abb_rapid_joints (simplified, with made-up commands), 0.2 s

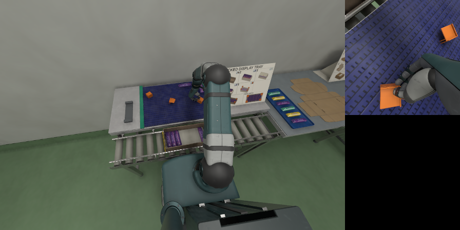R joints 8 53 77 49 -100, 627 -121 890, 2 -60 -80, -2 80 -60, 3, tips 15 36 124, 21 55 125, 4 53 124. Torso joints 670. Base. Head -7 56. Camera 10 164 1610, 56 -7 -83, -12 -99 0
MoveAbsJ [8.5,53.3,77.3,49.4,-100.2], v10, fine, tool0;
g_MoveTo 3.1;
Set_thumb [15.0,36.0,123.8];
Set_index [20.9,55.4,125.2];
Set_middle [3.9,52.7,124.5];
Set_torso [670.4];
Set_base [0.0,0.0,0.0];
Set_head [-6.9,55.9];

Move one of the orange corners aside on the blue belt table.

MoveAbsJ [8.5,53.4,77.2,49.4,-100.2], v10, fine, tool0;
g_MoveTo 0.0;
Set_thumb [15.9,43.5,121.8];
Set_index [20.9,50.4,123.2];
Set_middle [3.9,51.2,124.0];
